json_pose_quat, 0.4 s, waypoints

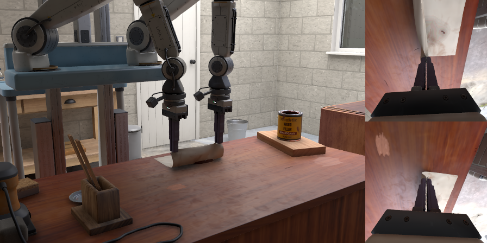R 539 136 67, -2 0 -100, -100 0 2, 2. L 539 312 67, -1 -1 -100, -100 0 1, 2. Camera 1494 -463 403, -81 54 -22, 55 83 0
{"right": {"position": [0.539, 0.136, 0.067], "rotation": [0.007, 0.706, -0.708, -0.007], "gripper": 0.002}, "left": {"position": [0.539, 0.312, 0.067], "rotation": [0.007, 0.707, -0.707, -0.003], "gripper": 0.002}}

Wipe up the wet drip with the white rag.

{"right": {"position": [0.572, 0.136, 0.055], "rotation": [0.001, 0.706, -0.708, 0.001], "gripper": 0.005}, "left": {"position": [0.571, 0.312, 0.055], "rotation": [0.000, 0.708, -0.706, -0.001], "gripper": 0.006}}
